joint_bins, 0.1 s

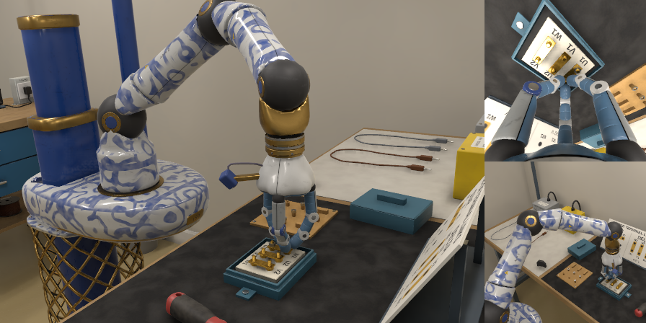R joints -20 49 -56 85 42 69 -145, 568 -128 48, 0 0 -100, -22 98 0, 5, tips 0 -9 148, 9 6 147, -9 5 147. Torso joints 425. Base. Camera 900 -714 402, -55 78 -31, 83 56 -5

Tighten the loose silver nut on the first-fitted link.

128 129 127 128 129 128 134 0 128 129 127 128 128 128 128 128 128 128 128 128 128
